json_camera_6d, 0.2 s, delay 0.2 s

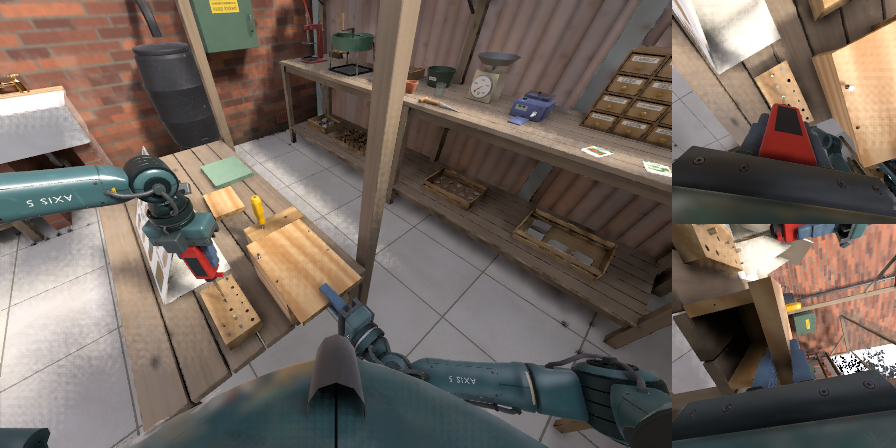R -24 159 560, -63 -54 56, 0 -72 -69, 18. L -292 80 528, 0 72 69, 100 -1 0, 42. Base. Head 0 44. Camera 632, 0 -72 -70
{"right": {"position": [-0.024, 0.159, 0.560], "rotation": [-0.775, 0.440, -0.454, -0.002, -0.720, -0.694], "gripper": 0.018}, "left": {"position": [-0.292, 0.080, 0.528], "rotation": [-0.003, -0.689, 0.725, 1.000, -0.005, -0.001], "gripper": 0.042}, "base": [0.000, 0.000, 0.000], "head": [0.000, 0.768]}

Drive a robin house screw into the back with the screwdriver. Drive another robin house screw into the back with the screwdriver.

{"right": {"position": [-0.024, 0.159, 0.560], "rotation": [-0.776, 0.439, -0.453, -0.007, -0.724, -0.690], "gripper": 0.000}, "left": {"position": [-0.292, 0.084, 0.528], "rotation": [-0.002, -0.689, 0.724, 1.000, -0.011, -0.007], "gripper": 0.032}, "base": [0.000, 0.000, 0.000], "head": [0.000, 0.768]}
